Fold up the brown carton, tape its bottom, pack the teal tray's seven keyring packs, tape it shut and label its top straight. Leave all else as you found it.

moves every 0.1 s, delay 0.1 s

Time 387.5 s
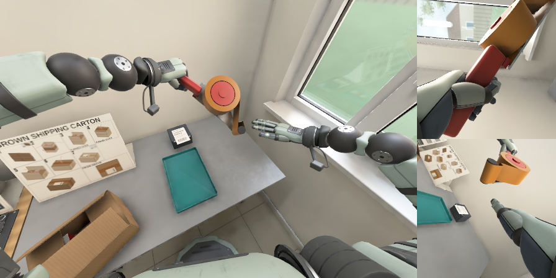C550 R557599330467591526428458556024t546587563i522618584m503629586r485622582e627579248 L482556359510572569416544467000t543448585i516467598m504478568r494481566e409525264 E493549

Ri500502497 B463526577
B463526576
B465525573
B467524569
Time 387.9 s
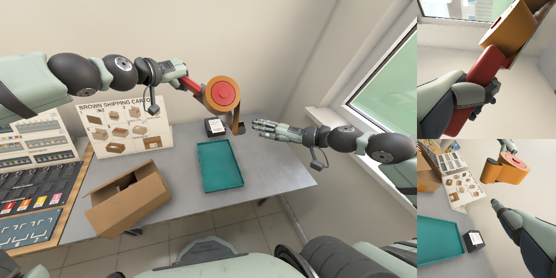C550 R557599330467591526428458556023t546587563i522618585m503629586r485622582e630579247 L483556359511572569416544467000t543448585i516467598m504478568r494481566e413525269 E493549

B470522563
B474519554
B479515545
B484512534
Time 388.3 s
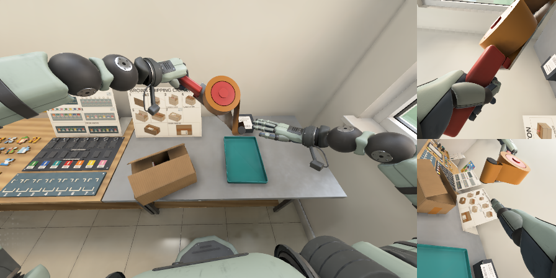C550 R557599330467591526428458556024t546587563i522618585m503629586r485622582e630579248 L483556359511572569416544468000t543448585i516467598m504478568r494481566e412525268 E493549

B490508522
B496504510
hold
hold
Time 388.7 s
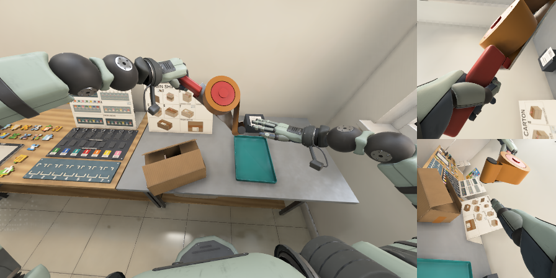C549 R557599331467591526428458556024t546587563i522618585m503629586r485622582e628578249 L483556359511572569416544468000t543448585i516467598m504478568r494481566e410525266 E493549

hold
hold
Ri500499500
Ri501502497
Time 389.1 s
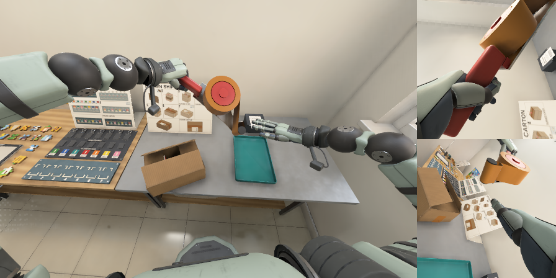C550 R557599330467591526429458556024t546587563i522618585m503629586r485622582e627579248 L483556359510572569416543467000t543448585i516467598m504478568r494481566e410525265 E493549

hold
hold
Ri500503496
hold
